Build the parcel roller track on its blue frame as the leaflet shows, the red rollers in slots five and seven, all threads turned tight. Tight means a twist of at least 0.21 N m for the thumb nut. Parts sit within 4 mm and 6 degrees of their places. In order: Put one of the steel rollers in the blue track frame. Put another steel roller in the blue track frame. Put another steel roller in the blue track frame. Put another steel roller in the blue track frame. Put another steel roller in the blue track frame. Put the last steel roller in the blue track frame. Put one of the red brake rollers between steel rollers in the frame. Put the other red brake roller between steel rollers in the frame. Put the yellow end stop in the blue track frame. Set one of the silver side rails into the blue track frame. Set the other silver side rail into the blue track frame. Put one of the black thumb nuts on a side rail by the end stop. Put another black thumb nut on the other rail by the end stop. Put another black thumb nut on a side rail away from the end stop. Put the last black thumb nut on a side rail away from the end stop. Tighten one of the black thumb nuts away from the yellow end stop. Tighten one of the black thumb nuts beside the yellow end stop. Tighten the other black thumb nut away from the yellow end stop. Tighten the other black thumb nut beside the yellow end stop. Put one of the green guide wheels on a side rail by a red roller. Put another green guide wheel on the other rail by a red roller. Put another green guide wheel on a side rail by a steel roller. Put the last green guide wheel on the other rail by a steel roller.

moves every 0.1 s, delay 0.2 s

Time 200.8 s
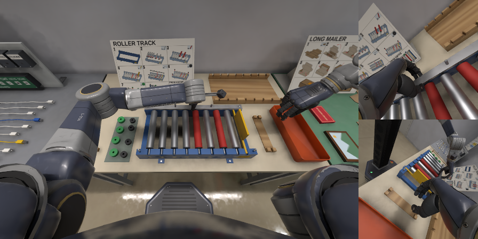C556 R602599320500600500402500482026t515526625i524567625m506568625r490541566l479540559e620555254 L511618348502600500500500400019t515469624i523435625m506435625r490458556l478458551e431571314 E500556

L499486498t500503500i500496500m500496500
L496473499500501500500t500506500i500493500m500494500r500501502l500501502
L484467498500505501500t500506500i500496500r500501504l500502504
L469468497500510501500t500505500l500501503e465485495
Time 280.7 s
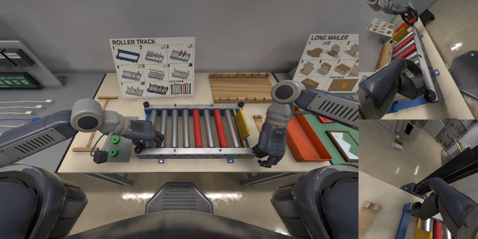C556 R572614287500600502485502401046t515518624i524578625m506579625r490541566l479540559e619541257 L465613295500600501401500484041t517478624i524422625m507421625r490459566l478461560e369564259 E500556

L496501491t503513500
Rt502515498 L496501493t500512500
L496501494t495510500
L495500496t493507500
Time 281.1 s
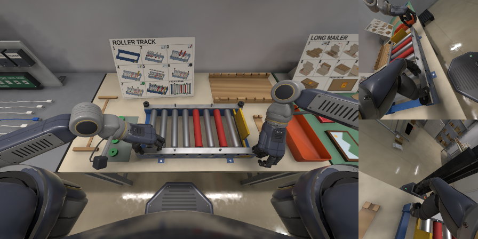C556 R572614287500600502485502401047t515516624i524578625m506579625r490541566l479540559e619542257 L466613292500600500401500484048t526485624i524422625m507421625r490459566l478461560e369564259 E500556

L495500496t491504500
Rt502515497 L495500496t493503500
L493500497t491503500
L492500499t490502500
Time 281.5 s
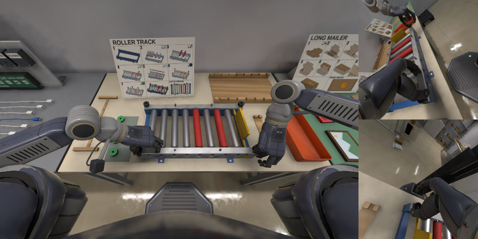C556 R572614287500600502485502401047t515516625i524578625m506579625r490541566l479540559e619542258 L464613290500600500401500483052t523488624i524422625m507421625r490459566l478461560e368565255 E500556

L493500501t490501500
L494499502t491499500
Rt501515498 L494499504t490500500
L494500506t489501499
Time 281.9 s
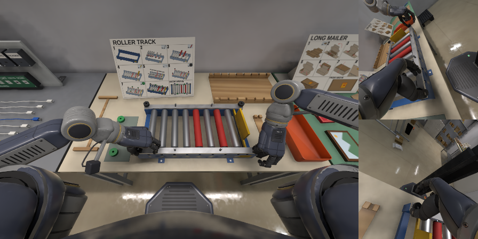C556 R572614287500600502485502401047t515516624i524578625m506579625r490541566l479540559e619542258 L462614289500600500401500483051t519487625i524422625m507421625r490459566l478461560e368565252 E500556

L494500507t488501499
R499499499500500500500t501515498 L499500499500500500500t486502499
L501500498501500500500t484503499
L500500501t485503499
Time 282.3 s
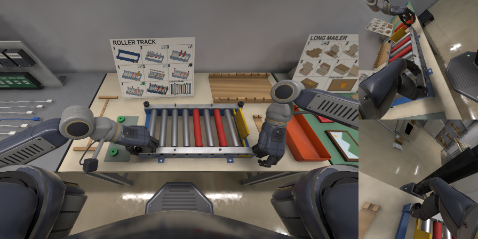C556 R572614287500600502485502401048t515516624i524578625m506579625r490541566l479540559e619542258 L461613290500600499401500483047t521483625i524422625m507421625r490459566l478461560e367565250 E500556

Rt501512498
hold
Rt501511498 Lt487502498
hold
Rt501510498 L497500504502501500500
L495499506
